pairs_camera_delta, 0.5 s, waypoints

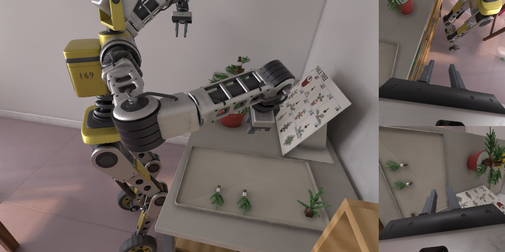R 180 -2 641, 1 46 89, 4 -88 46, 25. L -49 -527 1252, -7 99 8, -99 -8 9, 36. Base. Camera 1376, 1 -83 -56

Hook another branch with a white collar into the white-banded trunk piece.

R: position x=-1 y=+59 z=-25 rotation rx=+2.2 ry=+17.8 rz=+38.0 | L: position x=+0 y=+0 z=+0 rotation rx=+0.0 ry=+0.0 rz=+0.0 | base forward=+0 left=+0 turn_left=+0.0
